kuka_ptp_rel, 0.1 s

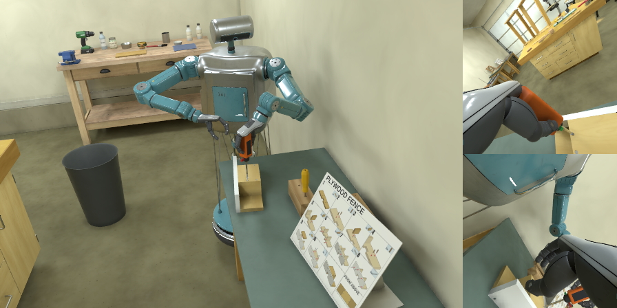R joints 78 42 -96 121 101 -18 -60, 354 31 184, 25 52 -81, -36 83 43, 40, tips 15 20 125, 21 74 125, 4 75 125. L joints 64 38 -32 83 69 -82 -14, 590 246 252, 0 -6 -100, -76 65 -4, 32, tips 26 -22 124, 16 -71 125, 4 -68 124. Torso joints 333. Base. Camera 2014 795 1055, -81 -35 -47, -36 93 -8

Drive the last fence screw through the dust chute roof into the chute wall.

R: GRIP(39.9)
L: PTP_REL {A1 -0.06, A2 -0.05, A3 -0.01, A4 -0.31, A5 -0.01, A6 0.16, A7 -0.28}
L: GRIP(17.2)
